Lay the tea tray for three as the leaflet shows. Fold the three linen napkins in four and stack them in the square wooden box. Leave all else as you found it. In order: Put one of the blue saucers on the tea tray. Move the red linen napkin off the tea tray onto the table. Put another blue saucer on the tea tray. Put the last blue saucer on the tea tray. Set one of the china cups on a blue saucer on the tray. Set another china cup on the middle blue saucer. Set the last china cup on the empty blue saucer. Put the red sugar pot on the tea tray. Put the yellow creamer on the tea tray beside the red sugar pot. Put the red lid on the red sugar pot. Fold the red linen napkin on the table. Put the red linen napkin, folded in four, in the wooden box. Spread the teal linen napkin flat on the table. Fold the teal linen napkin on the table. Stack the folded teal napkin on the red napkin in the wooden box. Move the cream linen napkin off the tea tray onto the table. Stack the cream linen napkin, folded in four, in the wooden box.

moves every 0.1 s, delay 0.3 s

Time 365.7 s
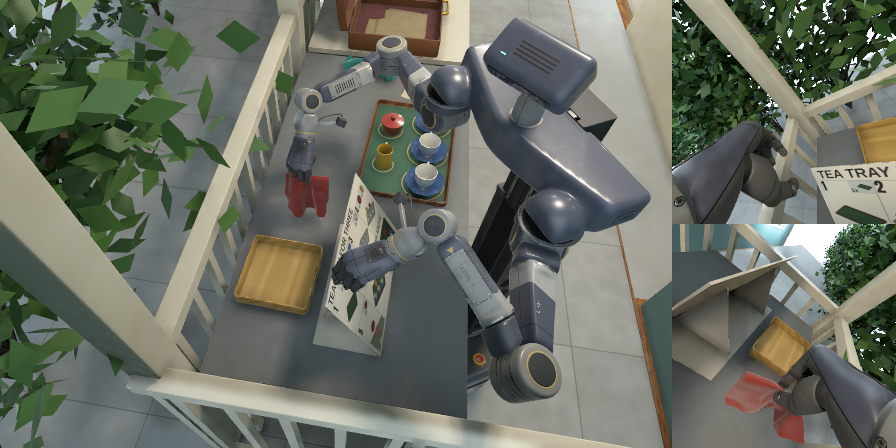C555 R471768482500600499479499402000t515538625i516552626m506545563r490543556l478541551e536711554 L499722372471595493592530524021t515479624i515428626m507457574r490460566l479461559e575702315

hold
hold
hold
hold
hold
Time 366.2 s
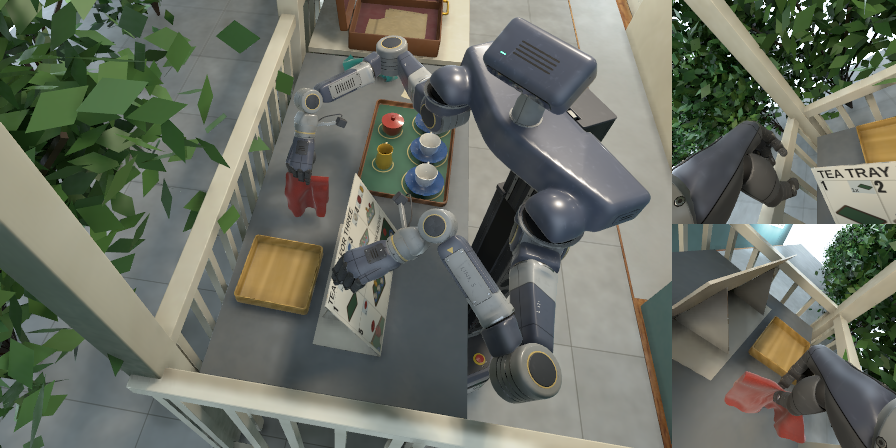C555 R472768482500600499479499402000t515538625i516552626m506545563r490543556l478541551e536711554 L499722372471595493592530524021t515479624i515428626m507457574r490460566l479461559e575702315

hold
hold
hold
hold
hold
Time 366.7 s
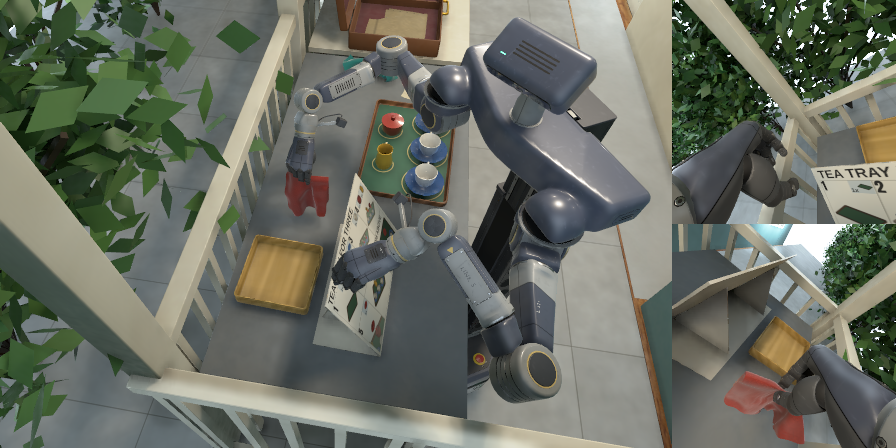C555 R471768482500600499479499402000t515538625i516552626m506545563r490543556l478541551e536711554 L499722372471595493592530524021t515479624i515428626m507457574r490460566l479461559e575702315

hold
R499502496
R496505492
R493508485
R489512480501499500500
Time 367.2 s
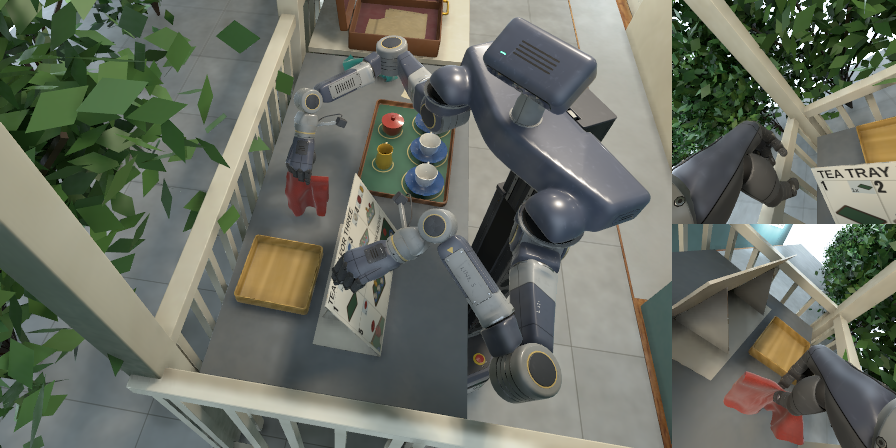C555 R471768482500600499479499402000t515538625i516552626m506545563r490543556l478541551e535711554 L499722372471595493592530524021t515479624i515428626m507457574r490460566l479461559e575702315

R487514477
R487515475e476507484
R488515475500499501500e476505483
R490515476
R493514476
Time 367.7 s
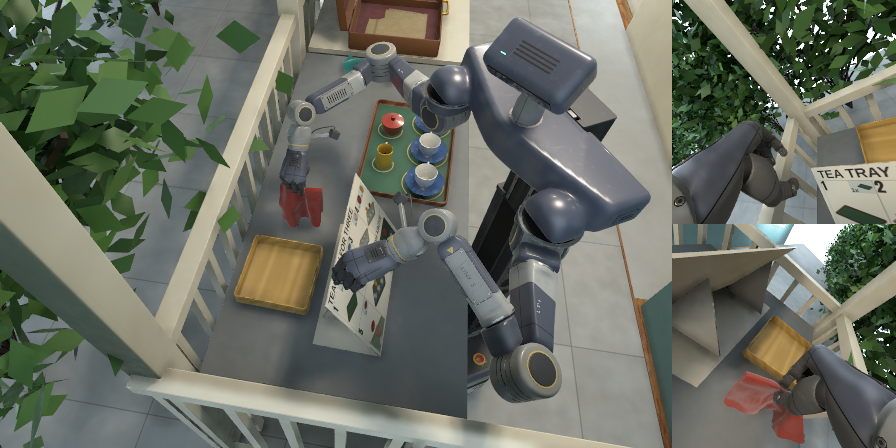C555 R464775471501600500480500402000t515538625i516552626m506545563r490543556l478541551e524715547 L499722372471595493592530524021t515479624i515428626m507457574r490460566l479461559e575702315

R495514476
R496514477
R496514477
R496514477e484504482
R497513478e485504482
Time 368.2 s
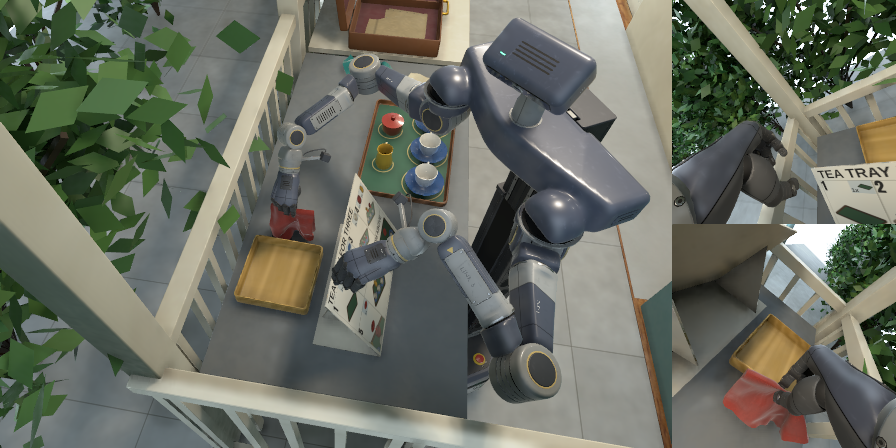C555 R460784458500600500481500402000t515538625i516552626m506545563r490543556l478541551e514719539 L499722372471595493592530524021t515479624i515428626m507457574r490460566l479461559e575702315

R497511479
R498510479
R498508479
R498507479
R499507480
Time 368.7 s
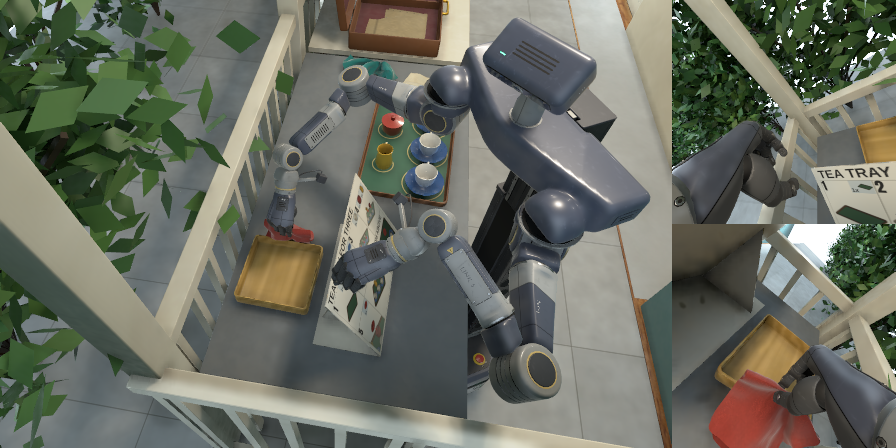C555 R457791447500600500481500402000t515538625i516552626m506545563r490543556l478541551e507722530 L499722372471595493592530524021t515479624i515428626m507457574r490460566l479461559e575702315

R499507480500500500500e489503481
R498507479e489502480
R498507479e491503481
R499507480
R499507480
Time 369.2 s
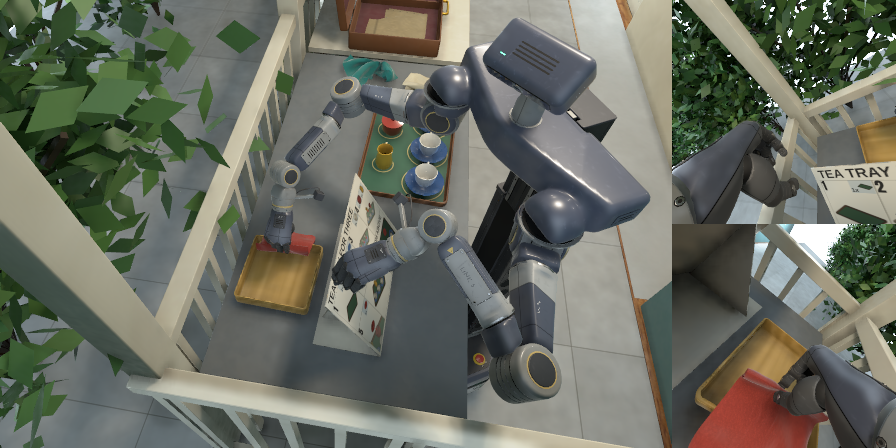C555 R455795435501600500481500402000t515538625i516552626m506545563r490543556l478541551e502724520 L499722372471595493592530524021t515479624i515428626m507457574r490460566l479461559e575702315

R498507479
R498507479
R499507481
R499507482
R499507484e495502481
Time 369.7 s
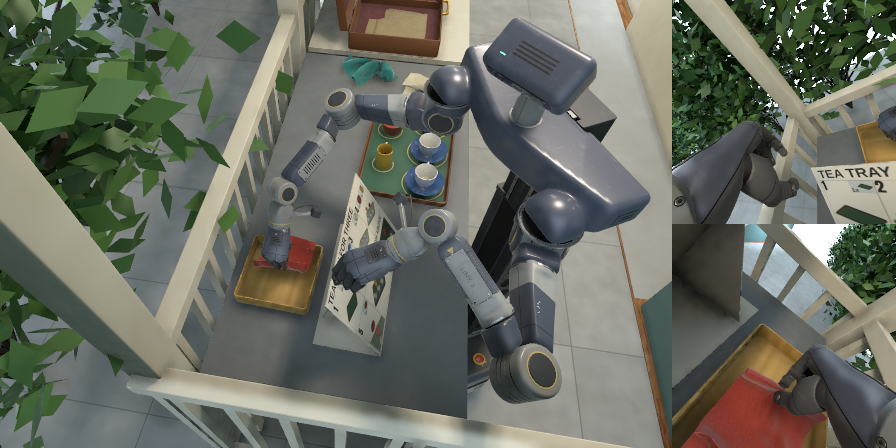C555 R454800423501600500481500402000t515538625i516552626m506545563r490543556l478541551e498727510 L499722372471595493592530524021t515479624i515428626m507457574r490460566l479461559e575702315

R499507485
R499507487
R500506488
R501505491
R501503495
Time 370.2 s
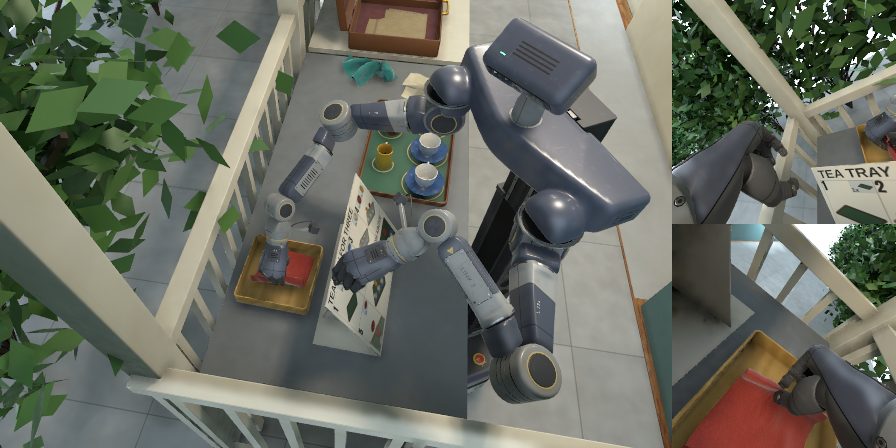C555 R452804413501600500481500402000t515538625i516552626m506545563r490543556l478541551e496729501 L499722372471595493592530524021t515479624i515428626m507457574r490460566l479461559e575702315

R501500498
R500499500
hold
hold
hold
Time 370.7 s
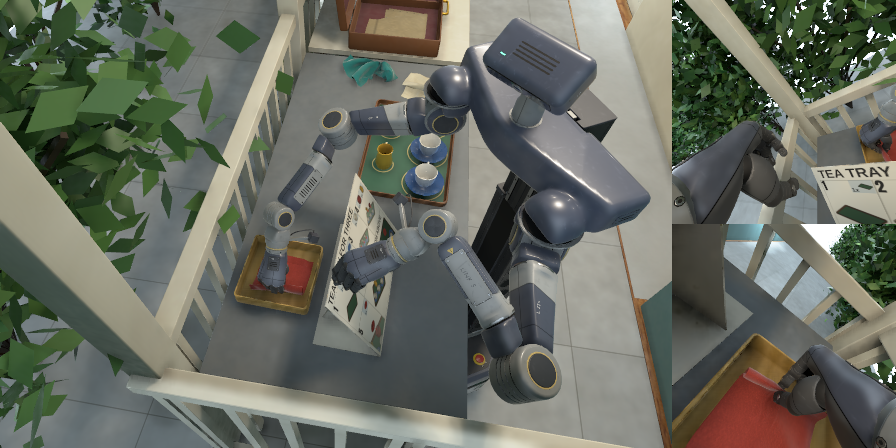C555 R452806410500600500481500402000t515538625i516552626m506545563r490543556l478541551e495730497 L499722372471595493592530524021t515479624i515428626m507457574r490460566l479461559e575702315

hold
R501500501
R500501501
R499501500
R500502500
R500502500t501510497i501492497m500500502r500499502l500500501
Rt501505498i501498499m500499507r500499504l501499503
Rt500496499i499507499m500499507r501497507l501498507
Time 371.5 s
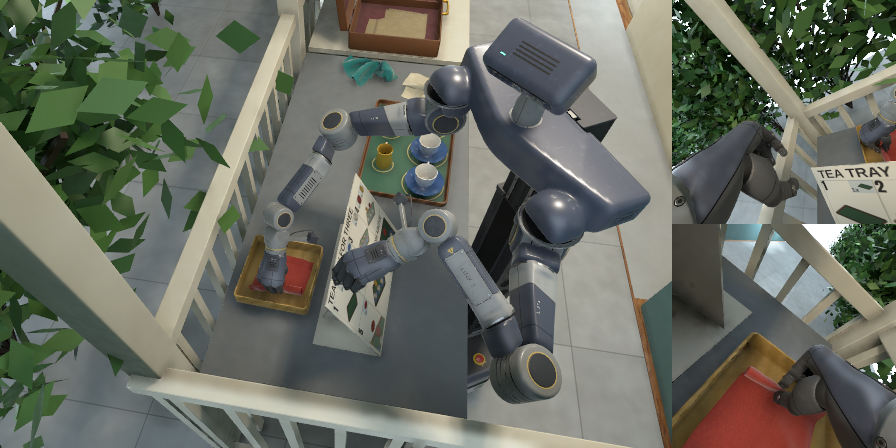C555 R451807410500600500481500402000t515538625i516552626m506545563r490543556l478541551e496731497 L499722372471595493592530524021t515479624i515428626m507457574r490460566l479461559e575702315

R501499500t500494499i499508499m500500506r500498507
Rt500494500i499508499m500500506r500499505
Rt500497500i499504500m500500502r500500502l500500502
Rm500500502r500500502
Rt501498500i500502501
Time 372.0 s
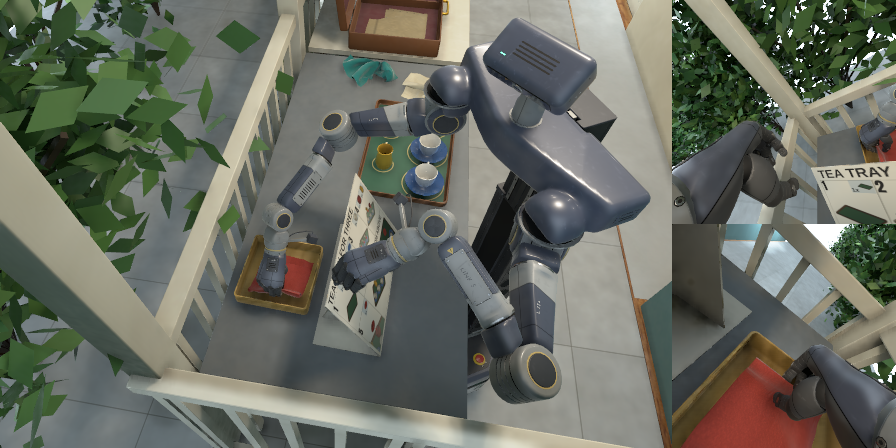C555 R451807410500600500481500402004t515533624i516561625m507544573r490540565l479539558e496731496 L499722372471595493592530524021t515479624i515428626m507457574r490460566l479461559e575702315

R501499500
Rt500496500i500503500
R501498499
R501496498i500502500
R500492496
R500489495
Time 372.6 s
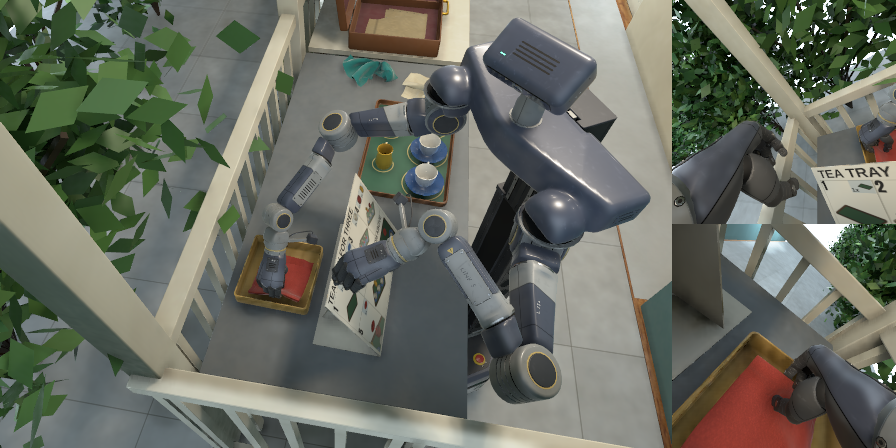C555 R451807410500600500481500402010t515529624i516564625m507544574r490540566l479539559e496731496 L499722372471595493592530524021t515479624i515428626m507457574r490460566l479461559e575702315

R500487494
R500485494t500498500i499502500
R501482496e495488498
R501479499t500496500i499504500
R501475503i500503500
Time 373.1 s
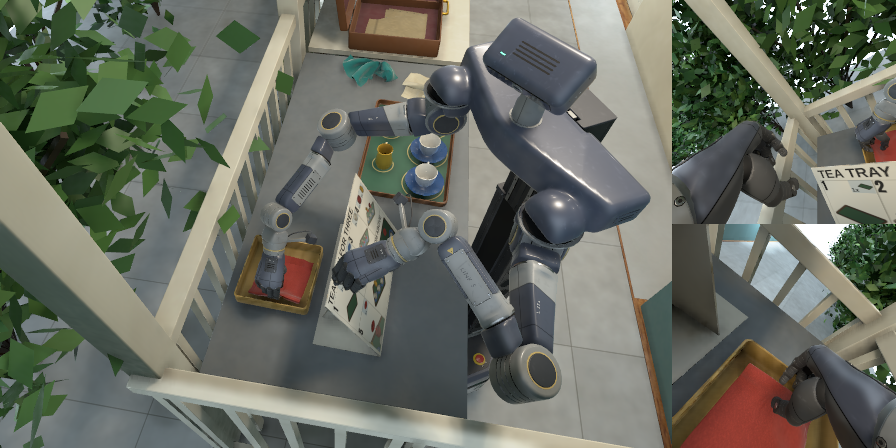C555 R451802407500600500481500402011t515529624i516565626m507544574r490540566l479539559e494728495 L499722372471595493592530524021t515479624i515428626m507457574r490460566l479461559e575702315

R502471507t500496500i500504500
R502470509t500496500i500504500
R502472509e498483510
R502479507t500497500i500503500
R502486505
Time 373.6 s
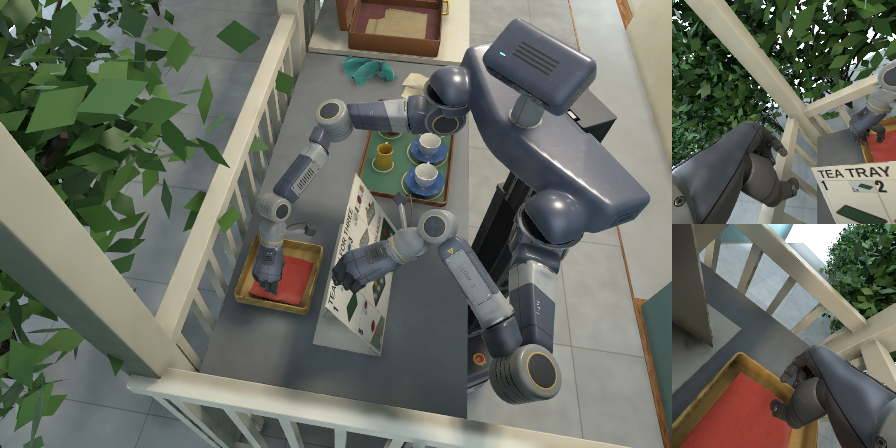C555 R451788408500600500481500402019t515523624i515570626m507544574r490540566l479539559e492720500 L499722372471595493592530524021t515479624i515428626m507457574r490460566l479461559e575702315

hold
R501498501
hold
hold
R502493503500501500500
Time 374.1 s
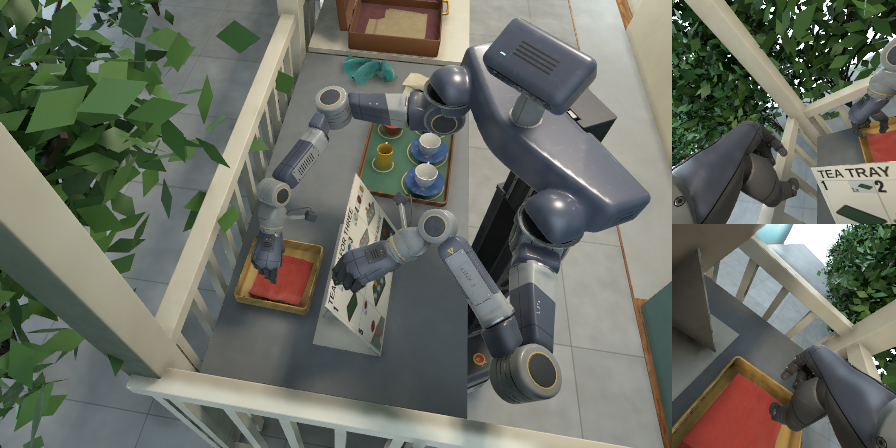C555 R451781410500600500481500402023t515521624i515573626m507544574r490540566l479539559e492716503 L499722372471595493592530524021t515479624i515428626m507457574r490460566l479461559e575702315

R503486506500502500500
R504476510500504500500
R505469513500505500500e502477516
R506467519500507500500
R508469525500510500500
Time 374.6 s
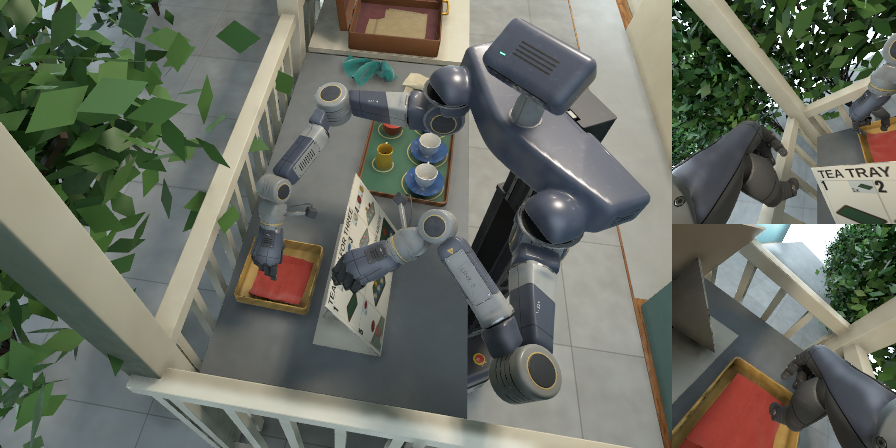C555 R452775413500600500478500403023t515521624i515573626m507544574r490540566l479539559e493712506 L499722372471595493592530524021t515479624i515428626m507457574r490460566l479461559e575702315

R509474531500512500500
R510480536500514500500e516476532
R511484538500515499500e519474531
R511486537500515499500t500497500i500503500
R511491533501515500500
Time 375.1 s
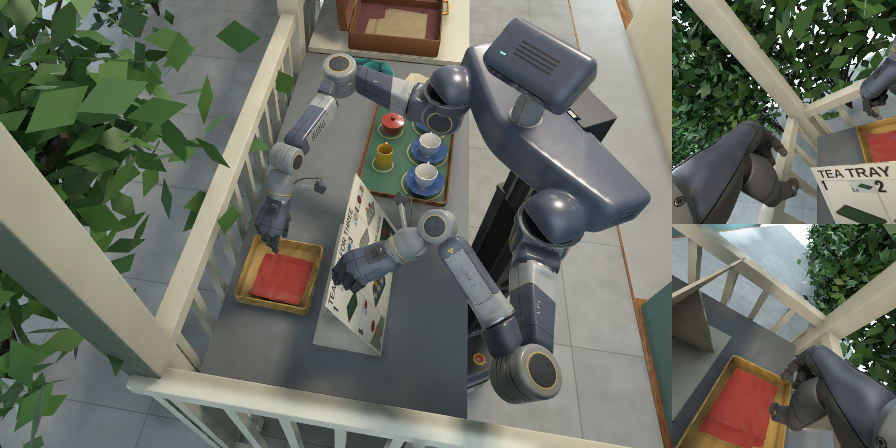C555 R457759429500600500456499410023t515521624i515573626m507544574r490540566l479539559e499698522 L499722372471595493592530524021t515479624i515428626m507457574r490460566l479461559e575702315

R512495529501515500500t500496500i500503500e518487520
R513498526500515499500t500494500i500505500e517500520
R512500524500515500500t501496500i500503500e516506519
R512501522500515500500t501493500i500507500e514501514
R511501519500514500500t500497500i500503500e512497511
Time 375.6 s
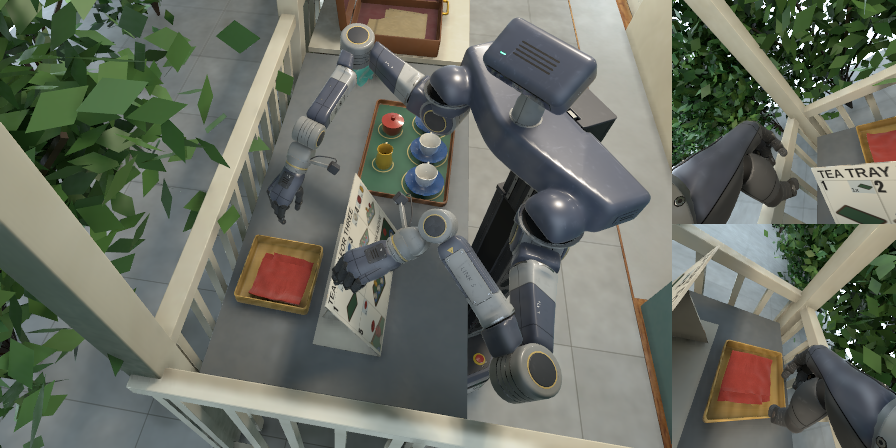C555 R463756445500600500434500425030t514516624i515577626m507544574r490540566l479539559e510689536 L499722372471595493592530524021t515479624i515428626m507457574r490460566l479461559e575702315

R508501514501510500500t500495500i500505500
R506500509501506500500
R503500505500503500500
hold
hold
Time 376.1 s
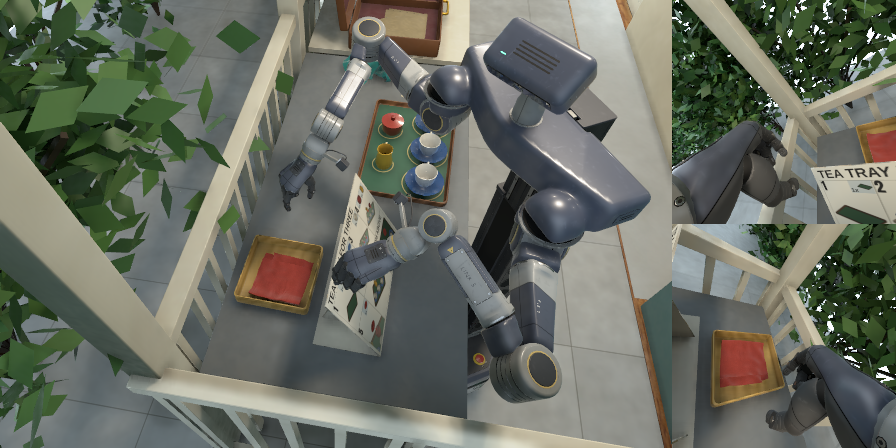C555 R467757454500600500419500441040t515509624i515584626m507544574r490540566l479539559e517689542 L499722372471595493592530524021t515479624i515428626m507457574r490460566l479461559e575702315

hold
hold
hold
R502499499
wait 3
Re499505500
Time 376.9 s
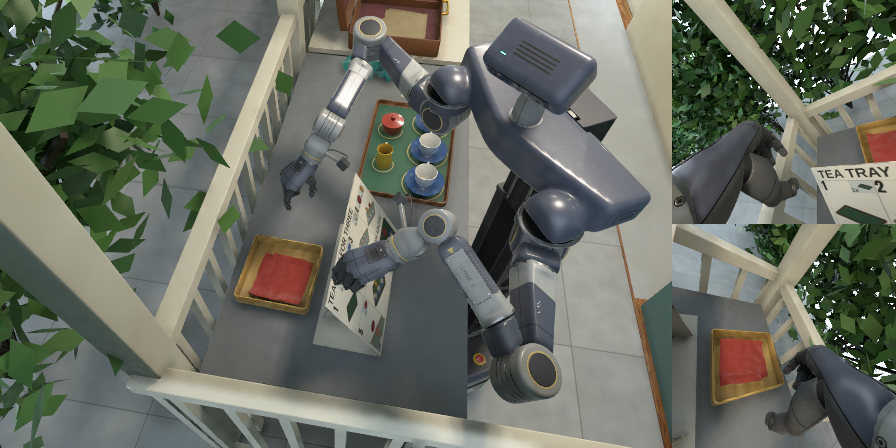C555 R468757454500600500419500442041t515508624i515585626m507544574r490540566l479539559e517689542 L499722372471595493592530524021t515479624i515428626m507457574r490460566l479461559e575702315

Re499515502
Re499524503
Re499521502
hold
hold
hold
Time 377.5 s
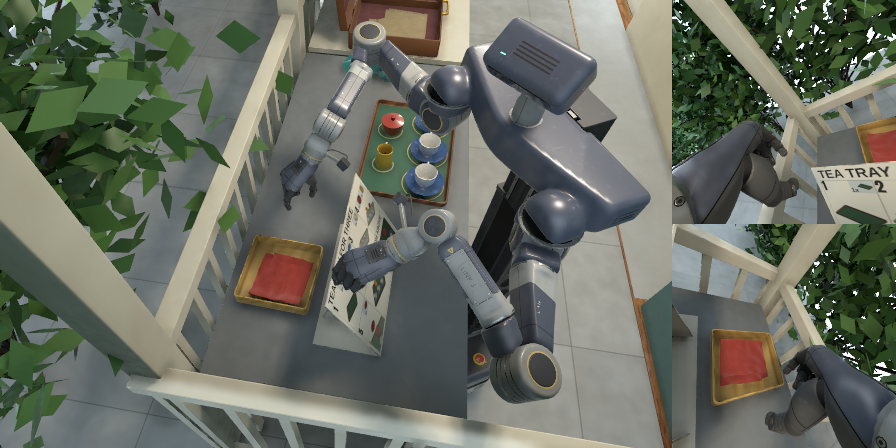C555 R468757454500600500419500441041t515508624i515585626m507544574r490540566l479539559e517697543 L499722372471595493592530524021t515479624i515428626m507457574r490460566l479461559e575702315

hold
B498494495
B493484485
R501500503 B488472474
B483462465
B479454457
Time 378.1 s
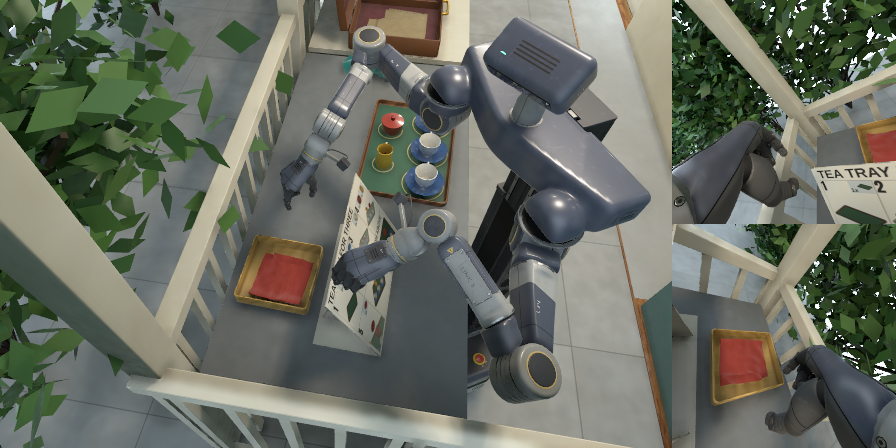C555 R468757458500600501418500443041t515508624i515585626m507544574r490540566l479539559e519697548 L498722376470595494593530523021t515479624i515428626m507457574r490460566l479461559e572702319

B476448451
B475444448
B474443447
B474445448
B476448451
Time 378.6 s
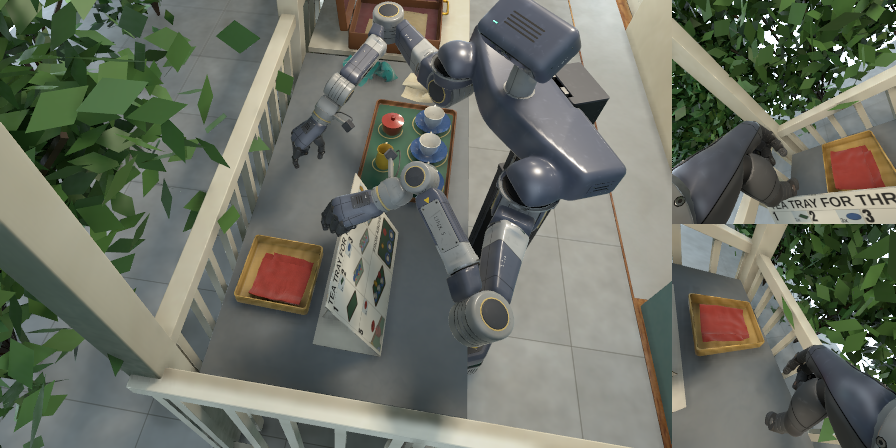C555 R475757504500600500410500456041t515508624i515585626m507544574r490540566l479539559e542697588 L492722419470595498595530508021t515479624i515428626m507457574r490460566l479461559e556702353

B479453456
B482461463
B487471472
B492482482
B497492492
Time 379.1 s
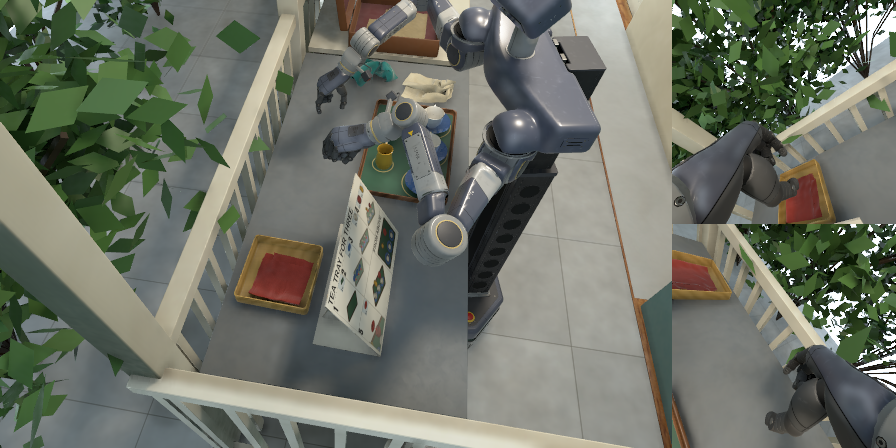C555 R493757558500600499404499473041t515508624i515585626m507544574r490540566l479539559e572697626 L494722471470595503595530491021t515479624i515428626m507457574r490460566l479461559e544702392

B500493495
B500485488
B499474479
B498463470
R504500509499500500500 B497454463
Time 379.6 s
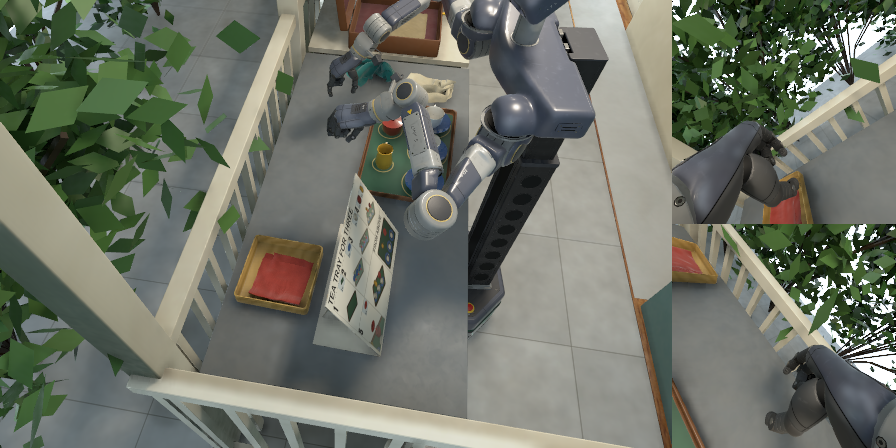C555 R499757570500600500402500478041t515508624i515585626m507544574r490540566l479539559e580697636 L495722483470595505594530486021t515479624i515428626m507457574r490460566l479461559e542702404

B497447457
B496443454
B496441452
R501499498 B496441452
B496443453
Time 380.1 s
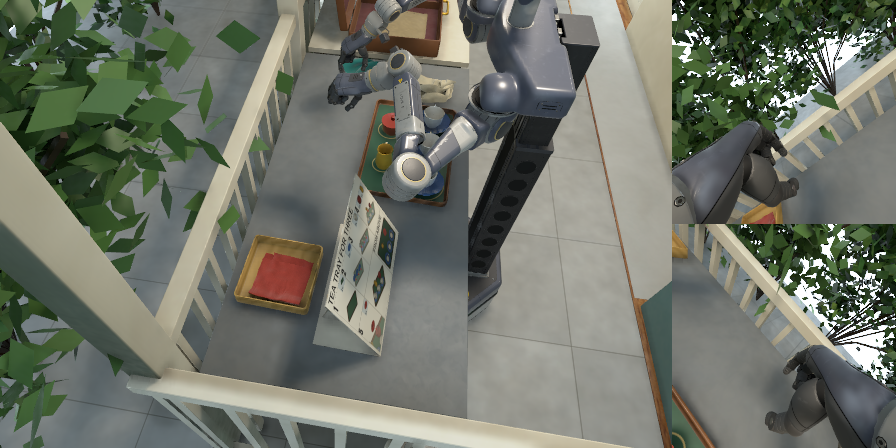C555 R512757611500600500400500492041t515508624i515585626m507544574r490540566l479539559e604697665 L497722525471595509591530473021t515479624i515428626m507457574r490460566l479461559e531702441

B496446456
B497452461
B498461468
B499471476
B499481484
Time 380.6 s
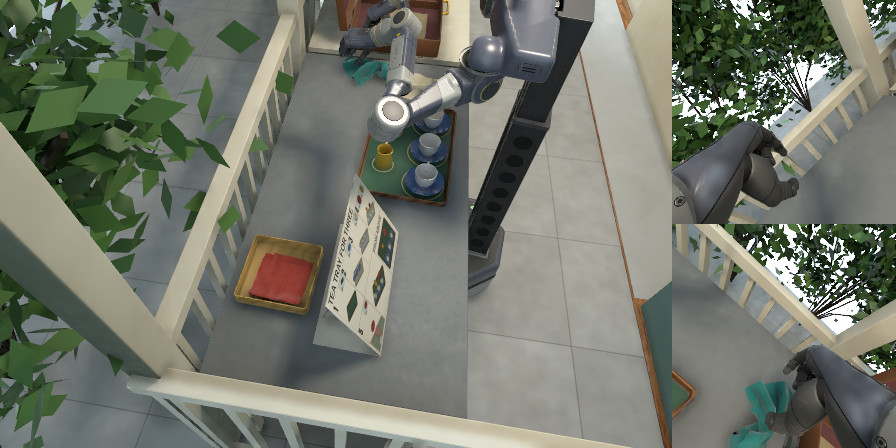C555 R540757663500600499401500511041t515508624i515585626m507544574r490540566l479539559e636697695 L509722581473595514585530456021t515479624i515428626m507457574r490460566l479461559e526702487

B500492493
hold
hold
hold
hold
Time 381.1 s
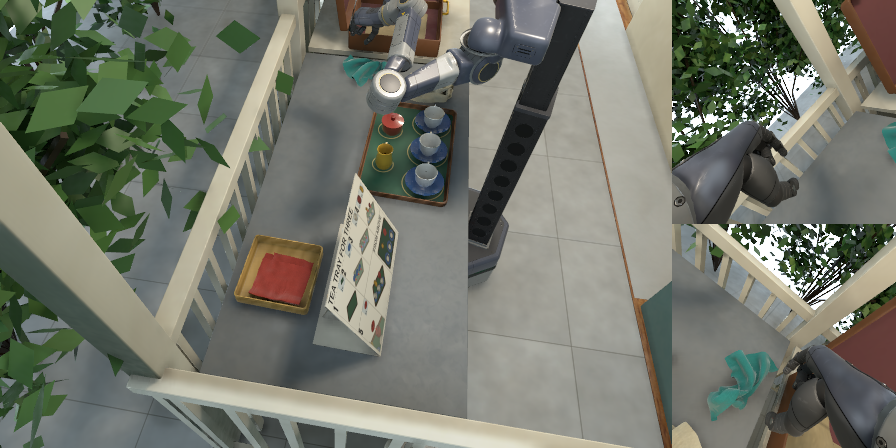C555 R549757675500600500401500516041t515508624i515585626m507544574r490540566l479539559e646697703 L513722595474595516582530452021t515479624i515428626m507457574r490460566l479461559e526702500

hold
hold
hold
hold
R498501499 L501504504500500499500t500501501i500499500
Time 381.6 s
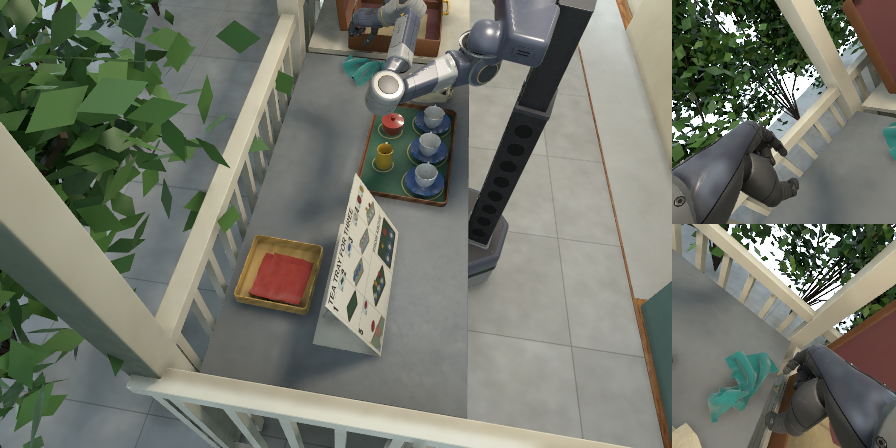C555 R549757675500600500401500516041t515508624i515585626m507544574r490540566l479539559e646697702 L513722595474595516582530452021t515479624i515428626m507457574r490460566l479461559e526702501

R494502501500499500500 L503509511499500498500t500502501i500498500
R489505504500497500500 L504516521497501496500t500502500
R485508506500496500500t500501500i500499500 L505522530497501495500t500502500i500498500
R483509506500496500500 L506526535497501494500e488503537
R481509505500495501500t500502500i500501500 L506527536497501494500t500502500i500498500
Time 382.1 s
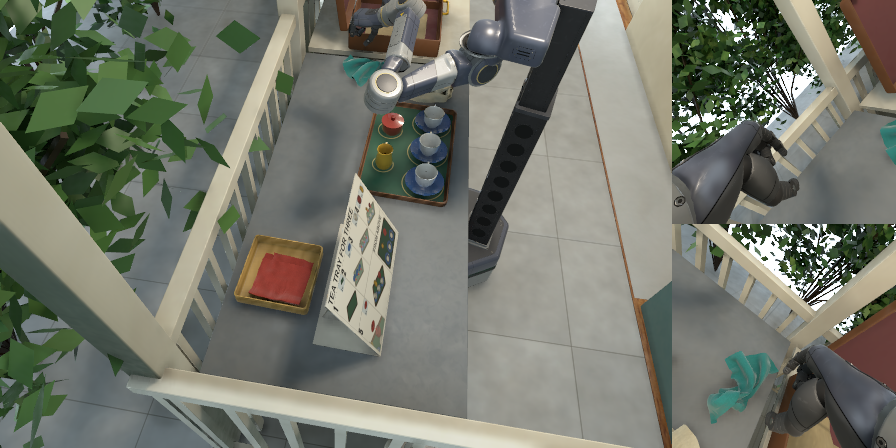C555 R546758675500600500401500515041t515508624i515585626m507544574r490540566l479539559e644698703 L514725598476596515583528451023t515480625i515426626m507457574r490460566l479461559e523703507

R481508505500495501500t500506500i500496500r500501499 L507528536496501494500
R481508505501495500500t500501500i500499500r500501500e482505500 L507529536496501493500t500502500i499498500
R481509505501496500500t500504500i500496500e482505499 L506529535497501493500
R481510506501496501500t500498500i500501500e482510498 L506529534497501494500t500502500i500498500
R481513506501496501500e484510498 L506532530499500495500
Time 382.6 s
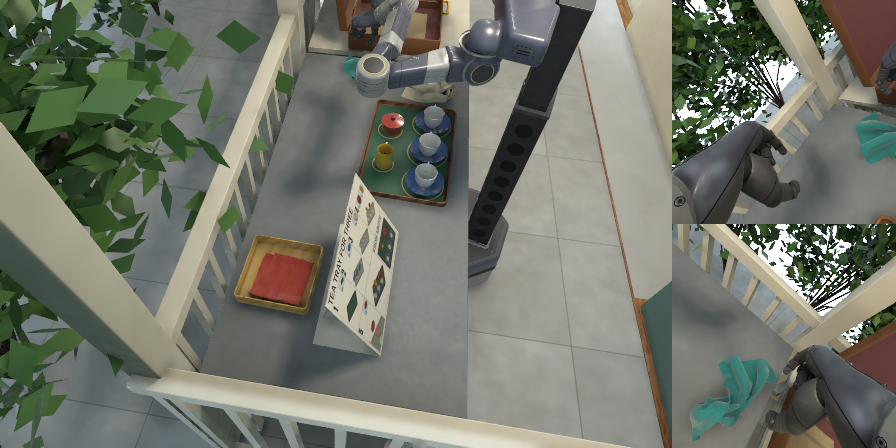C555 R536763679500600499400500506037t515512624i515583626m507544574r490540566l479539559e635702703 L517740618488599507584514448027t515482625i515424626m506457574r490460566l479461559e519706529

R482517506501497500500i500501500 L505535525501500495500t500502500
R483521506502498500500 L504540520502500496500e505521516
R482524506502499501500 L503542516503499497500i500499500e505522510
R482525507503499501500 L503543514504499497500e507526508
R483525507503499501500 L503543514504499497500t501501500i500498500e508526507
